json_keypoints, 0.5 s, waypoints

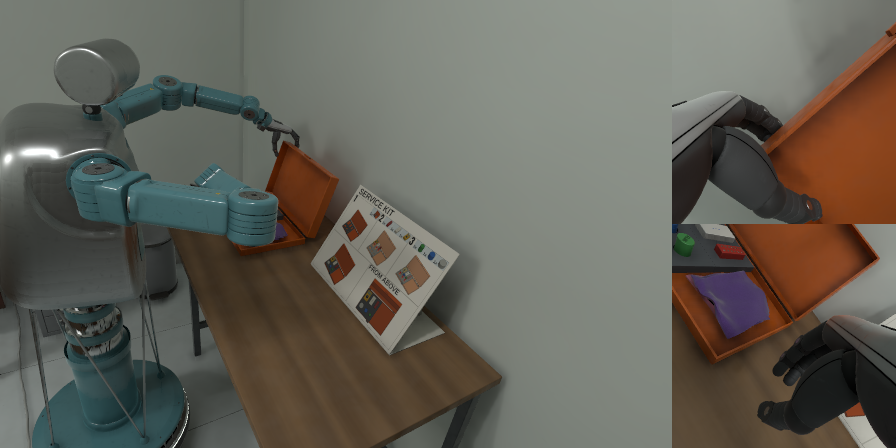R 409 -106 132, 0 0 -100, 94 34 0, 30, tips 15 24 124, 21 69 125, 4 69 125. L 738 327 217, 24 -1 -97, -97 0 -24, 71, tips 16 -4 124, 21 -89 125, 4 -89 125. Base. Camera 70 -1072 730, 50 73 -47, 85 -51 12
{"right": {"points": [408.8, -105.6, 252.0, 385.5, -114.3, 131.9, 433.0, -97.3, 132.1], "thumb": [15.2, 23.9, 124.1], "index": [21.1, 69.4, 125.3], "middle": [4.0, 69.3, 125.0]}, "left": {"points": [708.6, 327.9, 333.6, 693.7, 327.4, 206.2, 781.7, 327.2, 228.1], "thumb": [15.6, -3.5, 124.5], "index": [21.0, -89.4, 125.3], "middle": [3.7, -89.0, 125.0]}, "base": [0.0, 0.0, 0.000]}

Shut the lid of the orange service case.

{"right": {"points": [408.5, -105.6, 252.1, 385.0, -114.3, 132.0, 433.1, -97.1, 132.2], "thumb": [15.2, 24.0, 124.6], "index": [21.1, 69.9, 125.2], "middle": [4.0, 69.0, 125.0]}, "left": {"points": [617.6, 329.3, 349.7, 614.5, 328.9, 221.6, 699.4, 328.7, 251.1], "thumb": [15.5, -3.8, 124.5], "index": [21.2, -88.3, 125.0]}, "base": [0.0, -0.1, 0.000]}
